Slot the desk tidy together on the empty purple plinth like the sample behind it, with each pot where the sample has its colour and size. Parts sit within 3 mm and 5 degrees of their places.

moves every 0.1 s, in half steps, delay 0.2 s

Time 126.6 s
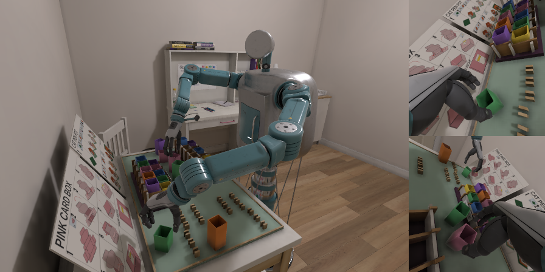C521 R467611483500600500459500409063t515508625i524585625m506586625e482532571 L473619374500600500596500473063t516492625i524415625m506414625e559558394

R502528499
R500530500t500504500i500495500m500495500
R500520500t500504500i500495500m500495500
R500510500t500504500i500495500m500495500
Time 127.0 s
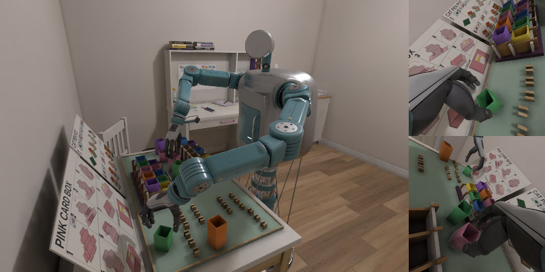C521 R467615483500600500459500409055t515511625i524581625m506581625e482534571 L473619374500600500596500473063t516492625i524415625m506414625e559558394

Rt500504500i500495500m500495500
R500500500t500504500i500495500m500495500
Rt500504500i500495500m500495500e501494497
Rt500505500i500495500m500495500
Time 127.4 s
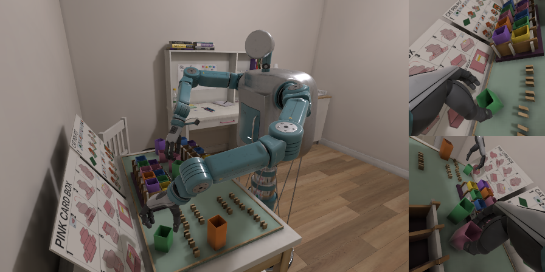C521 R467617483500600500459500409045t515515625i524575626m506575625e482536570 L473619374500600500596500474063t516492625i524415625m506414625e559558394

Rt500502500i500499500m500499500
Rt500506499i500498499m500498499
R500498500t500509498i500497499m500497498
R500482500
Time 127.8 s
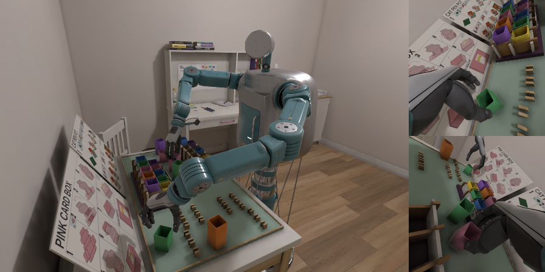C521 R467617483500600500459500409041t515516625i524572626m506573626e482535570 L473619374500600500596500474063t516492625i524415625m506414625e559558394

R500458500t501509499i499495499m500495499
R503426505499502498500
R508404512499508498500e511432524
R523404530500526500500e516428538
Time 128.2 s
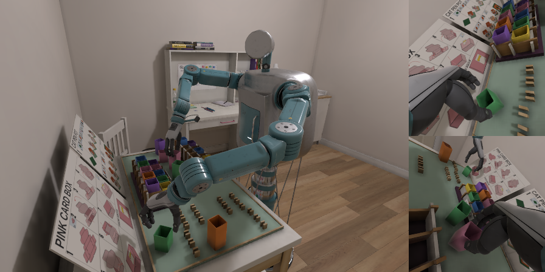C521 R467611483500600500459500409039t515518624i524572625m506573625e482533571 L473619373500600500596500474063t516492625i524415625m506414625e559558394

R538418549500544500500e518434545
R548446561500556500500 L500500500
R550474568500560500500
R548494564500558500500
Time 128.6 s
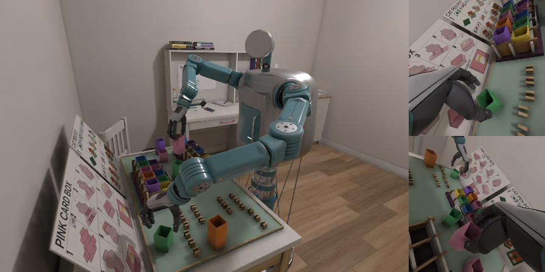C521 R473592491500600499440500420039t515518625i523572625m506572625e485519578 L473619373500600500596500473063t516492625i524415625m506414625e559558394

R543502558502552499500
R530516540502538499500
R517524522502522499500e498502487
R507520510
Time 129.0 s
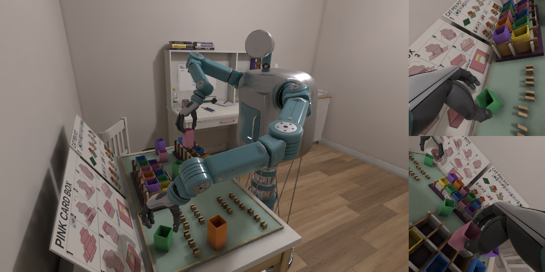C521 R482591503500600499414499449039t515518625i523572625m506572625e487515583 L473619373500600500596500473063t516492625i524415625m506414625e559558394

R502508503
hold
hold
hold
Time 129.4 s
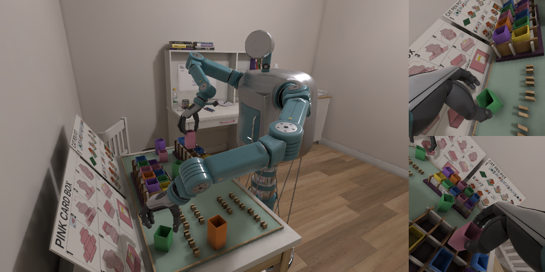C521 R484594506500600500411500455039t515518625i523572625m506572625e486515581 L473619373500600500596500473063t516492625i524415625m506414625e559558394

R499502498503502501500
R499504498
R500512500
R500522500501500502500
R500532500
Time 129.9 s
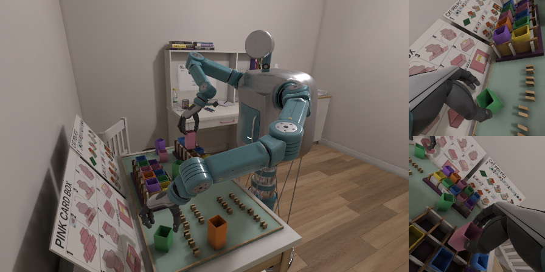C521 R484594505500600501410500455039t515518625i523572625m506572625e486515580 L473619373500600500596500474063t516492625i524415625m506414625e559558394

R499540498
R500542500
R501542502
R500542500e494522487
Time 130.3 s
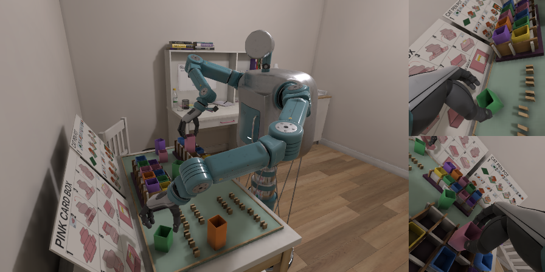C521 R483601505499600502410500455039t515518625i523572625m506572625e485520578 L473619373500600500596500474063t516492625i524415625m506414625e559558394

R500540500e493524490
R500536500e494524492 Le499496498
R500530500
R500514500
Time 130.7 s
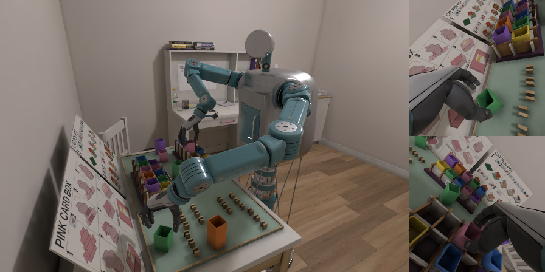C521 R484609505499600501411500455039t515518625i523572625m506572625e483525576 L473619373500600500596500474063t516492625i524415625m506414625e559558394

hold
hold
hold
R500502500t500504500i500498500m500498500 L500510500t500495500i500505500m500505500
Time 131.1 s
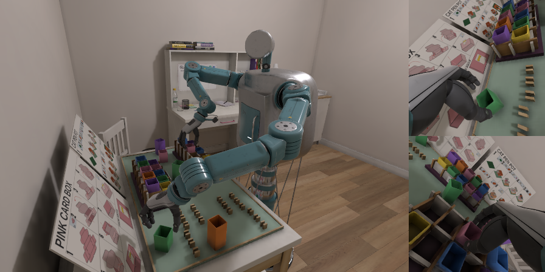C521 R484613505499600501411500455039t515518625i523572625m506572625e482528575 L473619373500600500596500474063t516492625i524415625m506414625e559558394

Rt499500500i500499500m500499500 L502522499
Rt500499500i500501500m500501500 L502524499t499495500i500505500m500505500
R500500500t500498500i500502500m500502500 L500518500t499496500i500505500m500505500
R500486500t500498500i500503500m500503500 L498510501t500496500i500505500m500505500
